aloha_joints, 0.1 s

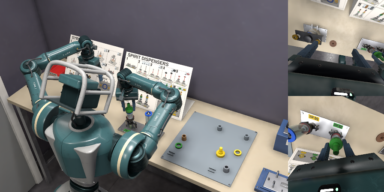R joints 101 2 -95 83 -78 87 -130, 423 71 1025, 0 0 -100, -51 86 0, 41. L joints 122 57 -108 92 -73 99 -147, 467 333 1121, 0 0 -100, 0 -100 0, 110. Torso joints 410. Base. Camera -631 -781 2175, 64 45 -62, 53 -85 -7
[2.125, 1.000, -1.878, 1.602, -1.274, 1.726, -2.559, 1.00, 1.763, 0.040, -1.650, 1.456, -1.367, 1.525, -2.273, 0.37, 0.410, 0.000, 0.000, 0.000]

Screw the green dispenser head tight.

[2.124, 0.999, -1.879, 1.603, -1.274, 1.725, -2.560, 1.00, 1.784, 0.039, -1.675, 1.457, -1.343, 1.501, -1.815, 0.32, 0.411, 0.000, 0.000, 0.000]
